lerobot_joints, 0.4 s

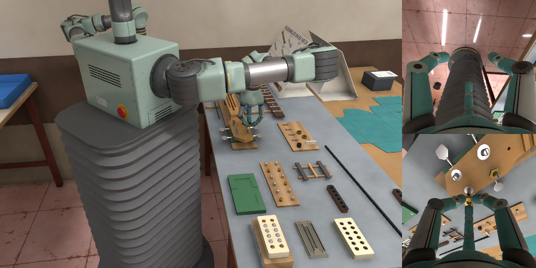R joints 99 48 -113 126 -121 87 -106, 393 -216 88, 0 0 -100, 93 -37 0, 14, tips 0 -15 146, 13 7 146, -13 7 146. L joints 87 74 -76 122 -128 123 -4, 380 372 188, 0 -1 -100, 98 -18 0, 80, tips 0 48 147, 42 -24 146, -41 -24 146. Torso joints 373. Base. Camera -516 -736 709, 64 54 -55, 64 -77 -2
{"right_j1.pos": 99.1, "right_j2.pos": 48.0, "right_j3.pos": -112.8, "right_j4.pos": 126.5, "right_j5.pos": -120.6, "right_j6.pos": 87.4, "right_j7.pos": -105.8, "right_grip.pos": 10, "right_thumb_x.pos": 0.0, "right_thumb_y.pos": -14.9, "right_thumb_z.pos": 145.8, "right_index_x.pos": 12.8, "right_index_y.pos": 7.5, "right_index_z.pos": 146.0, "right_middle_x.pos": -12.8, "right_middle_y.pos": 7.1, "right_middle_z.pos": 145.8, "left_j1.pos": 87.1, "left_j2.pos": 73.6, "left_j3.pos": -76.3, "left_j4.pos": 122.0, "left_j5.pos": -127.5, "left_j6.pos": 122.9, "left_j7.pos": -4.2, "left_grip.pos": 56, "left_thumb_x.pos": 0.0, "left_thumb_y.pos": 48.2, "left_thumb_z.pos": 146.9, "left_index_x.pos": 41.6, "left_index_y.pos": -24.3, "left_index_z.pos": 146.3, "left_middle_x.pos": -41.3, "left_middle_y.pos": -24.4, "left_middle_z.pos": 146.2, "t1.pos": 372.6, "forward.pos": 0.0, "left.pos": 0.0, "turn_left.pos": 0.0}

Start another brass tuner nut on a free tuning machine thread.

{"right_j1.pos": 96.9, "right_j2.pos": 46.8, "right_j3.pos": -112.7, "right_j4.pos": 126.2, "right_j5.pos": -122.4, "right_j6.pos": 86.8, "right_j7.pos": -101.8, "right_grip.pos": 0, "right_thumb_x.pos": 0.0, "right_thumb_y.pos": -3.3, "right_thumb_z.pos": 140.1, "right_index_x.pos": -2.5, "right_index_y.pos": -1.4, "right_index_z.pos": 137.1, "right_middle_x.pos": 2.5, "right_middle_y.pos": -1.2, "right_middle_z.pos": 136.6, "left_j1.pos": 87.1, "left_j2.pos": 73.6, "left_j3.pos": -76.3, "left_j4.pos": 122.0, "left_j5.pos": -127.5, "left_j6.pos": 122.9, "left_j7.pos": -4.2, "left_grip.pos": 56, "left_thumb_x.pos": 0.0, "left_thumb_y.pos": 48.1, "left_thumb_z.pos": 147.0, "left_index_x.pos": 41.8, "left_index_y.pos": -24.3, "left_index_z.pos": 146.3, "left_middle_x.pos": -41.7, "left_middle_y.pos": -24.5, "left_middle_z.pos": 146.1, "t1.pos": 372.6, "forward.pos": 0.1, "left.pos": 0.1, "turn_left.pos": 0.0}
